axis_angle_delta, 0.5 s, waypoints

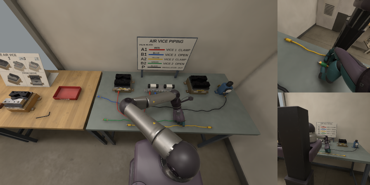R 349 -171 1, 0 -39 -92, -100 1 0, 12, tips 17 28 107, 17 66 108, 7 44 74, -10 40 66, -21 39 59. Base. Head 2 54. Camera 16 157 822, 59 2 -81, 3 -100 0

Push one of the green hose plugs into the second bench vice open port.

position: 0.0 -0.1 -0.6; rotation: 0.06 -0.87 -0.49 0.2; gripper: 0.4; thumb: 0.1 0.5 0.0; index: 0.1 -0.5 0.0; middle: 0.0 0.0 0.0; ring: 0.0 0.0 -0.1; little: 0.1 0.0 0.0
base: 0.0 0.0 0.0
